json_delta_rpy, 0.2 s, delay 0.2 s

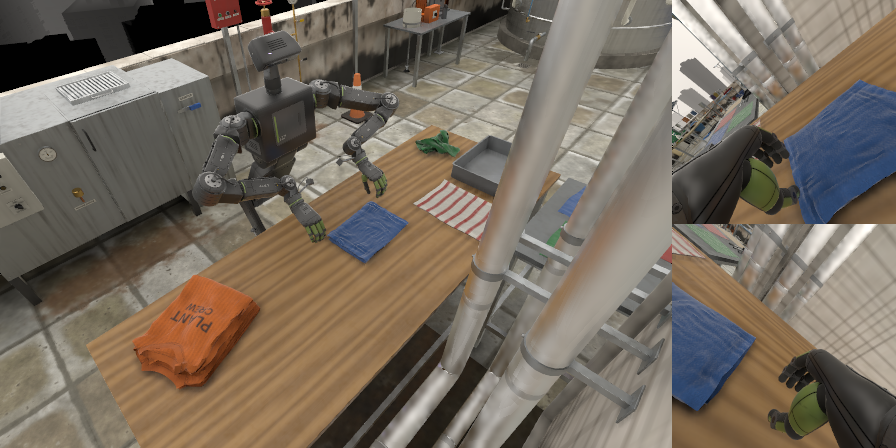R 424 -178 101, 20 -2 -98, 98 0 20, 40, tips 15 19 124, 21 74 125, 4 74 125, -13 75 121, -28 76 110. L 418 164 104, 21 -1 -98, -98 0 -21, 40, tips 15 -19 124, 21 -74 125, 4 -74 125, -13 -75 122, -27 -77 109. Base. Camera 1229 -814 1113, -54 49 -68, 70 71 -4

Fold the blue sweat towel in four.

{"right": {"position": {"x": -0.8, "y": 0.0, "z": 0.4}, "grip": 0.42}, "left": {"position": {"x": -0.8, "y": 0.0, "z": 0.4}}, "base": {"forward": 0.3, "left": -0.3, "turn_left": 0.0}}
